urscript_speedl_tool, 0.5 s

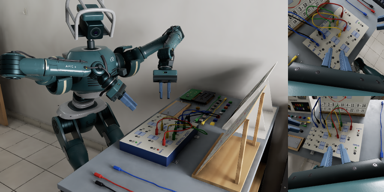R -43 432 1012, 71 70 -9, -12 -1 -99, 22. L 98 436 1137, -2 81 -58, -100 1 6, 22. Base. Camera 600, 0 36 93, 100 0 0

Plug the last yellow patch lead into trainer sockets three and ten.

speedl(in_tool([0.042, -0.193, 0.051, 0.46, -0.08, -0.48]), a=5) # right
rq_move(203) # right
speedl(in_tool([-0.149, -0.167, -0.091, -0.11, -0.47, 0.17]), a=5) # left
rq_move(204) # left
set_base([0.000, 0.001, 0.000])
